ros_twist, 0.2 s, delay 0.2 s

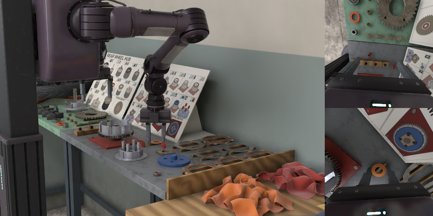R 392 -15 16, 0 0 -100, 77 -64 0, 42. L 322 335 134, 0 0 -100, 100 1 0, 110. Base. Camera -521 -1466 508, 53 82 -21, 84 -54 0

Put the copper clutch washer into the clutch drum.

right_twist: {linear: {x: -0.060, y: 0.068, z: 0.150}, angular: {x: 0.01, y: 0.00, z: 0.20}}
right_gripper: {position: 0.032}
left_twist: {linear: {x: 0.000, y: 0.000, z: 0.000}, angular: {x: 0.00, y: 0.00, z: 0.00}}
left_gripper: {position: 0.110}
cmd_vel: {linear: {x: 0.000, y: 0.000}, angular: {z: 0.00}}
